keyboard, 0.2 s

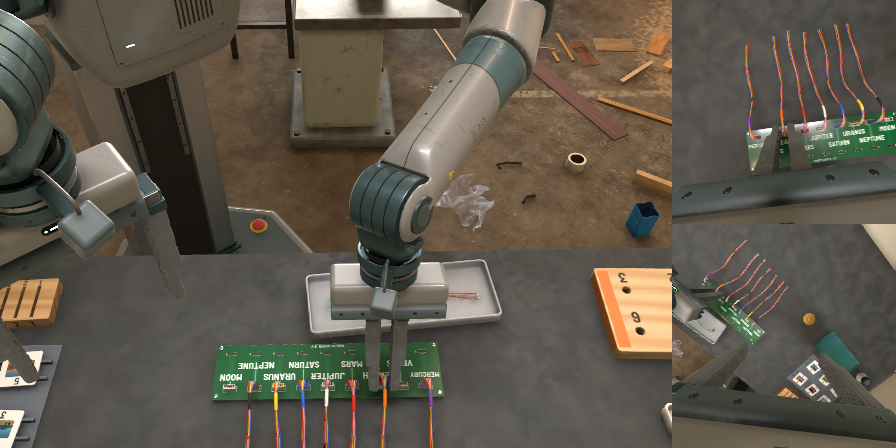R -210 487 310, 0 100 0, -80 0 -61, 128. L 56 737 385, 0 97 -26, -100 0 -1, 14. Camera 781, 0 75 66, 100 1 0

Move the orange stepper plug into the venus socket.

L> d15 f1 x6
